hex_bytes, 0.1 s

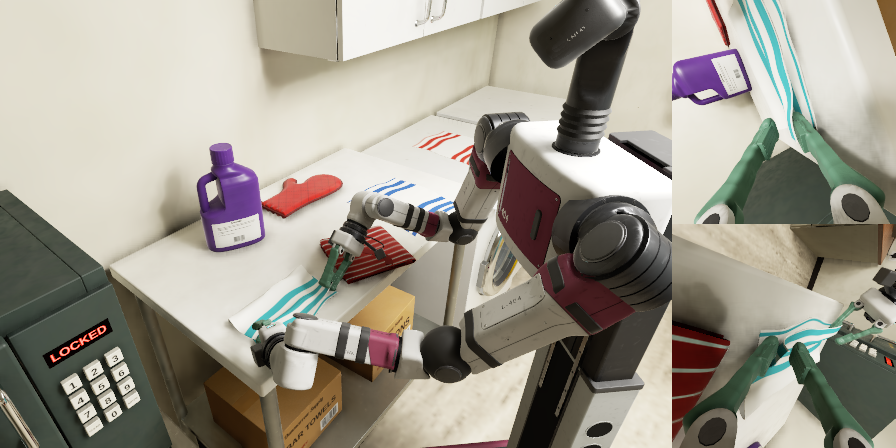R -34 695 833, -46 67 -58, -41 -74 -53, 16. L -171 693 673, -42 43 80, 21 90 -38, 16. Camera 727, -1 54 84, 100 2 0

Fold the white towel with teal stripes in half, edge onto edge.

8027FA7E9800800800D677FE80D7D6800800800D78
